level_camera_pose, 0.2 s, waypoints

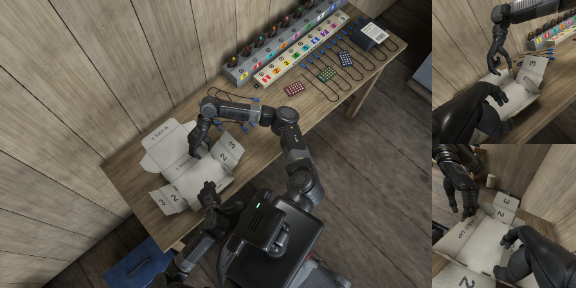R -171 1383 545, 18 96 -21, -80 2 -60, 44, tips 15 17 124, 24 76 125, 6 76 125, -10 40 66, -21 39 59. L -122 1397 367, 10 94 31, 48 23 -85, 34, tips 16 -24 124, 24 -72 125, 6 -72 124, -10 -40 65, -21 -39 59. Base. Camera 1484, -8 92 39, 100 9 0
R457846386518596479420502440044t500500500i500500500m500500500r500500500l500500500 L469849342510594531548523415034t500500500i500500500m500500500r500500500l500500500 B500500500

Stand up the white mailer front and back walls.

R456846396530589466422503438045m500501500 L474854342503593536561526425043t500506501i500497500m500497501r500500501
